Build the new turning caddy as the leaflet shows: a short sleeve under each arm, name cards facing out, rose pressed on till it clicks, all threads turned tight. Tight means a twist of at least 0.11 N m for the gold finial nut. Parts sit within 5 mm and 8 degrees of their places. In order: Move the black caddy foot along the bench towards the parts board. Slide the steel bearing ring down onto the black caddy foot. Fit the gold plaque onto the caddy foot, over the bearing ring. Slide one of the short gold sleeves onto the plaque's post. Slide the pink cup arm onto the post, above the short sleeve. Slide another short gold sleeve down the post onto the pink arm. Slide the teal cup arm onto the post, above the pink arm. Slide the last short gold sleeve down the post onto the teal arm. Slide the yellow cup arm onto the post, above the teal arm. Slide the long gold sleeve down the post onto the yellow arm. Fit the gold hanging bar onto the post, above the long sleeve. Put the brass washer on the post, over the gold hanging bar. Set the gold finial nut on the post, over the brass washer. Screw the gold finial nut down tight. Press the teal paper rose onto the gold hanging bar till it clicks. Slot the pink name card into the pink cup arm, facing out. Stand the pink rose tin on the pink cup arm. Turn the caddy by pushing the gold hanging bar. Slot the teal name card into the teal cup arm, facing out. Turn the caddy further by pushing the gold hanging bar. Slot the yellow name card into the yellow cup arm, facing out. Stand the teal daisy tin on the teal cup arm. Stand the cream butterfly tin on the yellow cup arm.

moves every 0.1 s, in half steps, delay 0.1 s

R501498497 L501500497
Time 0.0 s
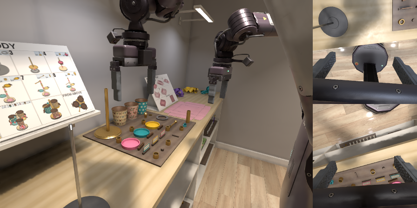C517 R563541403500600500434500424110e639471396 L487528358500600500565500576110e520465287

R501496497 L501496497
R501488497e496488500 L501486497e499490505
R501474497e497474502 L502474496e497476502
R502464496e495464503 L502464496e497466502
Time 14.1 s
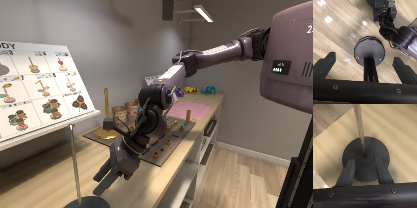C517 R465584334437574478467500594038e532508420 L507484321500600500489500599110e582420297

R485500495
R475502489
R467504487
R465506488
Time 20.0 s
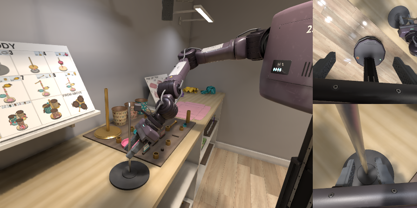C517 R477586375437574478467500594038e543503459 L507484321500600500489500599110e582420297

R513494502500500500540
R524490505500500500540
R537478515501500502540
R548472530501502502540
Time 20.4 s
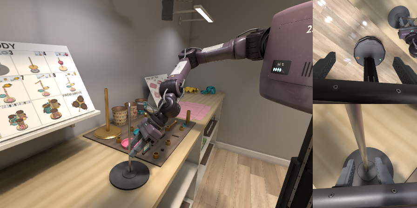C517 R481585376437574478467500594038e544502461 L507484321500600500489500599110e582420297

R546480554500502500540
R536494577500504500540
R526504592500506500528
R525510601500506500500
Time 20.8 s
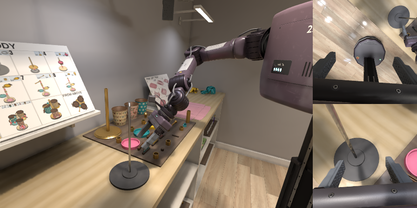C517 R490582390436574480470500595078e553499472 L507484321500600500489500599110e582420297

R524510604500506500500
R526512603500506500500
R524510604500506500500
R526510603500508500500
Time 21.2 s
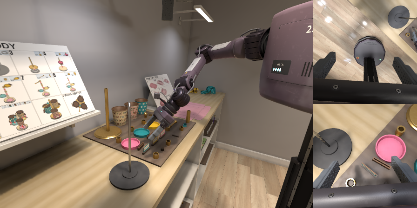C517 R494585414435574483474500597100e570495485 L507484321500600500489500599110e582420297

R523510602500508500500
R524510604500506500500
R524510604500506500500
R524510604500508500500
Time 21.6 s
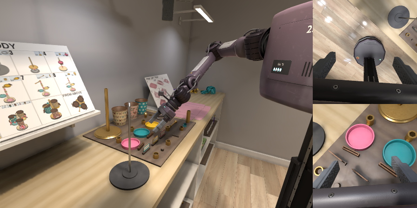C517 R499587437435574486479500598100e588491491 L507484321500600500489500599110e582420297

R524510604501508502500
R524510604501506502500
R524508604500506500500e543490503 Le494502506
R524508604500508500500
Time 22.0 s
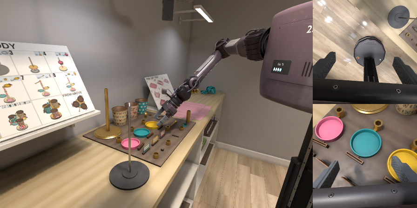C517 R504590461434574489484500599100e599486493 L507484321500600500489500599110e582420297

R523508602500508500500
R526510603502506499500
R526510603500506500500
R524510604500508500500
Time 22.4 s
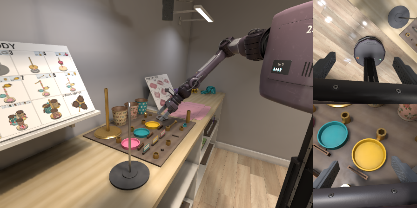C517 R509592485433574493490500599100e606484493 L507484321500600500489500599110e582420297

R526510603500508500500e501504502
R524508600501506502500e498508501
R521506592501506502500
R518504575502506499500
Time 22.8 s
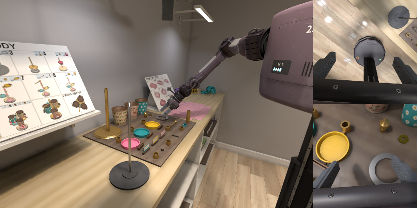C517 R514595508433574496495500600100e607484493 L507484321500600500489500599110e582420297

R514504552
R508500530
R505498513
hold
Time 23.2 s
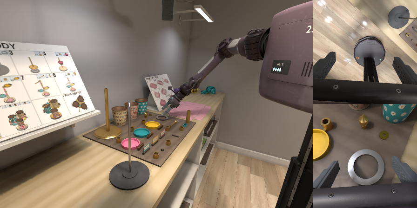C517 R516596519433574498497500600100e605485493 L507484321500600500489500599110e582420296

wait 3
R501498497
R501498495
hold
hold
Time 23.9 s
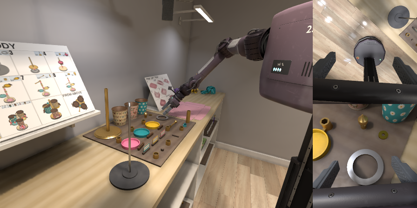C517 R516596519433574498497500600100e605485493 L507484321500600500489500599110e582420296

hold
R499506498
R496518498
R495532499500502500500
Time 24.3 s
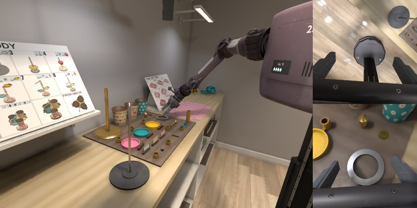C517 R516598518433574498497500600100e604485493 L507484321500600500489500599110e582420296

R492540498
R492534498
R496522498501500502500
R501508497
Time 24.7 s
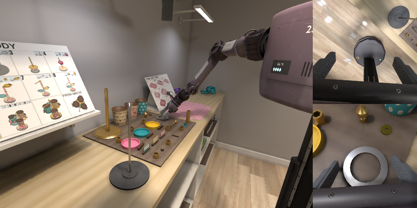C517 R514606519433574498498500600100e595490493 L507484321500600500489500599110e582420297

R503500498
hold
hold
R501498497500500500460
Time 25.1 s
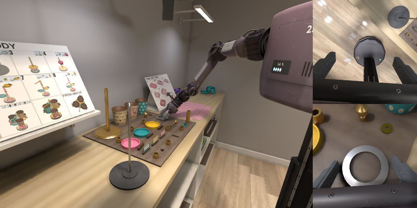C517 R514606518433574499498500600100e593491492 L507484321500600500489500599110e582420296

R501498497500500500460
R502496499500500500460
hold
hold
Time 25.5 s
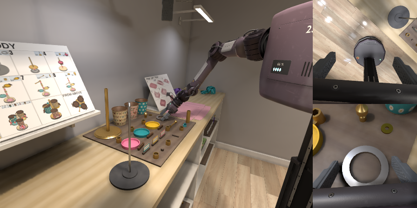C517 R514607518433574499498500600100e593491492 L507484321500600500489500599110e582420296

R503498498500500500460
R502496499500500500490
R502486499500500500490
R501474497500500500490
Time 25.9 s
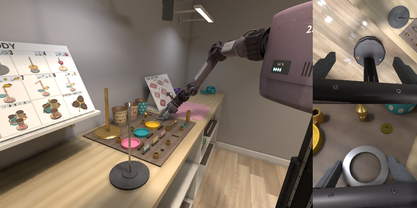C517 R514606519433574499498500600087e593491492 L507484321500600500489500599110e582420296

R501454495
R501434486501498502500e549470504 Le492502507
R495432464498496501500
R488438440500492500500
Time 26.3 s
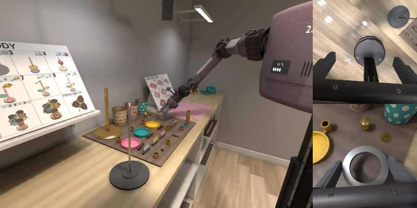C517 R514597517433574498498500600087e602486493 L507484321500600500489500599110e582420296

R480444422500488500500
R478450411500488500500
R478450406500488500500
R480450407500488500500
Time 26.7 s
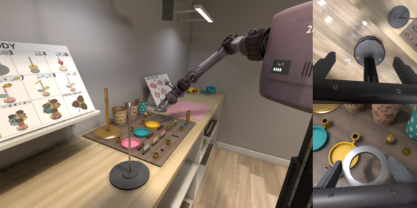C517 R510585501433574493490500600087e610480493 L507484321500600500489500599110e581420296

R480450407498488501500
R480452407498488501500e504504500
R478452406500488500500e498508501
R478450406500488500500e489508502
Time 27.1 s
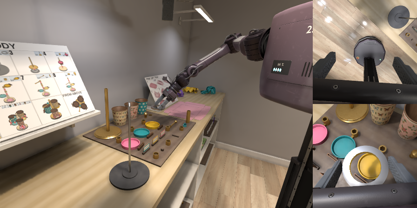C517 R504573478434574486480500598087e613479492 L507484321500600500489500599110e581420297

R479450405498486501500e488508503
R479450405498486501500
R480450407500488500500
R480452407500488500500
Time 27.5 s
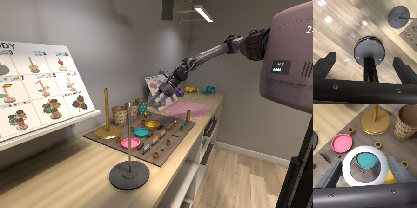C517 R499564460435574480471500596087e611480493 L507484321500600500489500599110e581420297

R479452405500488500500
R478450406500488500500
R479450405500488500500
R480450407500488500500
